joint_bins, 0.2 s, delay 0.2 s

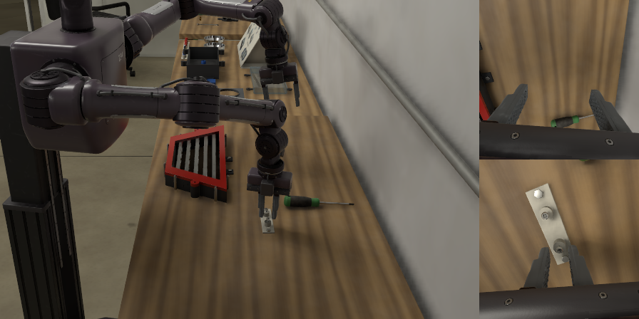R joints 91 -3 -115 65 -68 11 75, 518 39 43, 0 0 -100, 100 -9 0, 24. L joints 123 66 -120 94 -78 10 26, 523 397 220, 19 -4 -98, 98 0 19, 80. Torso joints 780. Base. Camera 597 -1242 845, -11 89 -45, 99 13 2

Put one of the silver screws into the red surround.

127 128 128 128 129 127 128 55 128 128 128 128 128 128 128 185 128 128 128 128
